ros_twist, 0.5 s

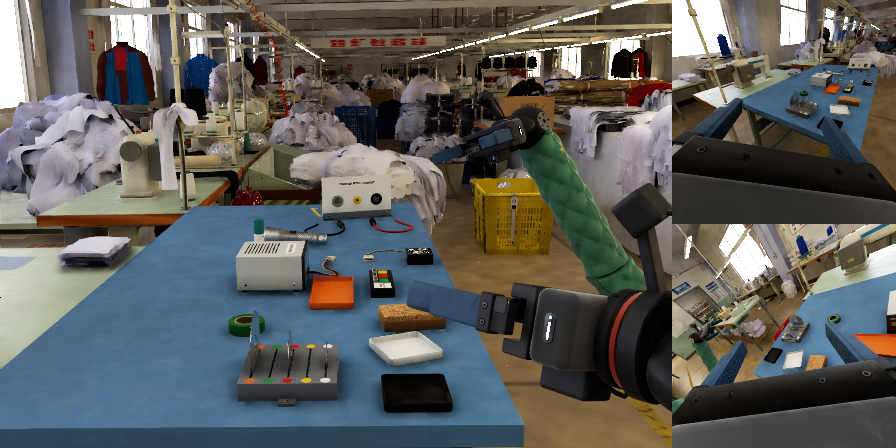R 684 -459 295, 66 74 -13, 68 -67 -31, 110. L 700 279 255, 70 -71 -7, -70 -66 -28, 110. Camera 737 791 432, 14 -97 -22, -99 -14 -2

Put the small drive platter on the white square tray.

right_twist: {linear: {x: 0.121, y: 0.173, z: -0.044}, angular: {x: -0.07, y: 0.36, z: 0.05}}
right_gripper: {position: 0.110}
left_twist: {linear: {x: 0.000, y: 0.000, z: 0.000}, angular: {x: 0.00, y: 0.00, z: 0.00}}
left_gripper: {position: 0.110}
